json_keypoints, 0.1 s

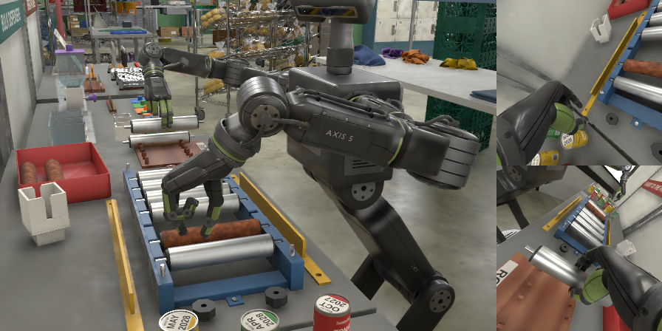R 389 -405 1070, -1 6 -100, -1 100 6, 38, tips 15 19 124, 24 72 125, 6 72 125, -10 41 58, -22 41 53. L 482 441 1115, 0 0 -100, -87 49 0, 10, tips 15 -29 124, 15 -64 125, 6 -44 74, -10 -41 66, -22 -39 60. Base. Camera 623 1147 1457, -29 -90 -32, -95 31 0
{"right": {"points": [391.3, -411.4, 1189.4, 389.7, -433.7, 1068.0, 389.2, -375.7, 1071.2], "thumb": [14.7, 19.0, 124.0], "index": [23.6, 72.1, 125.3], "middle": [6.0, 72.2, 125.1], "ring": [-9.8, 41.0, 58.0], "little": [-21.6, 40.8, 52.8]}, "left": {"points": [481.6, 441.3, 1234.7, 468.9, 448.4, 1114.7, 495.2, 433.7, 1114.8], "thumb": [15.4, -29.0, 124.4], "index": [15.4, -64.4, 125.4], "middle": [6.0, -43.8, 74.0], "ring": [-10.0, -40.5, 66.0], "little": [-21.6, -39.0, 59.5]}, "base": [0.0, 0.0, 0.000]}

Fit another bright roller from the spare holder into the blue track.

{"right": {"points": [392.5, -346.0, 1189.3, 391.0, -360.2, 1068.2, 390.7, -317.0, 1070.9], "thumb": [16.0, 40.2, 119.2], "index": [22.7, 61.7, 123.1], "middle": [5.6, 61.7, 121.9], "ring": [-9.8, 41.8, 56.3], "little": [-21.6, 41.7, 51.0]}, "left": {"points": [481.6, 441.5, 1234.7, 469.0, 448.4, 1114.7, 495.1, 433.9, 1114.8], "thumb": [15.3, -29.1, 124.3], "index": [14.9, -64.6, 125.3], "middle": [6.0, -43.9, 74.2], "ring": [-10.0, -40.7, 65.2], "little": [-21.4, -38.9, 59.6]}, "base": [-0.1, -0.2, 0.000]}
